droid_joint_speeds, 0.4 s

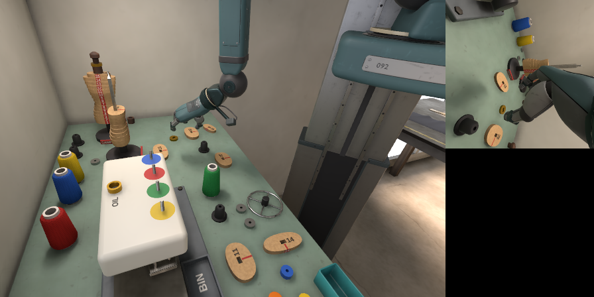R joints 84 66 119 -53 -49, 95 -488 118, -42 -38 -82, 68 -74 0, 43, tips 15 7 124, 15 86 125, 7 43 74. Torso joints 867. Base. Camera 661 -115 478, -78 -32 -54, -42 90 7

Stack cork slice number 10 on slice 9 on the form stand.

[-0.01, 0.00, 0.00, 0.00, 0.00, 0.56, 0.000, 0.000, 0.000, 0.000, 0.000, 0.000, 0.000, 0.000, 0.000, 0.000, -0.115, -0.007, 0.292]
